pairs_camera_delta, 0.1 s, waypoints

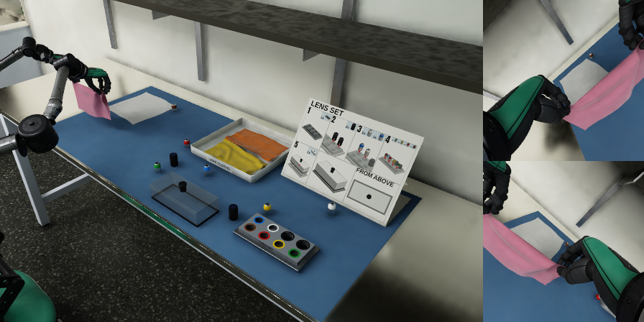R -576 -285 1693, 8 70 70, 51 -64 58, 0, tips 16 42 123, 21 56 125, 4 57 125, -12 50 122, -28 53 109. L -720 -354 1804, 18 76 63, -76 51 -40, 0, tips 15 -40 124, 21 -53 126, 4 -52 124, -13 -47 122, -28 -49 109. Base. Camera 906, 0 -83 -55

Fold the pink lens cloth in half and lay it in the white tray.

R: position x=+3 y=+2 z=-1 rotation rx=+0.1 ry=-0.1 rz=+0.2 grip=+1 thumb thumb_x=+2 thumb_y=+14 thumb_z=-5 index index_x=-1 index_y=-9 index_z=-3 middle middle_x=+0 middle_y=-5 middle_z=-2 ring ring_x=+0 ring_y=+1 ring_z=+0 little little_x=+0 little_y=+0 little_z=+0 | L: position x=+4 y=+2 z=+0 rotation rx=-0.2 ry=-0.3 rz=+0.5 thumb thumb_x=+1 thumb_y=-15 thumb_z=-6 index index_x=-1 index_y=+11 index_z=-4 middle middle_x=+0 middle_y=+3 middle_z=-1 ring ring_x=+0 ring_y=+0 ring_z=+0 little little_x=+0 little_y=-2 little_z=+0 | base forward=+18 left=-59 turn_left=+0.0
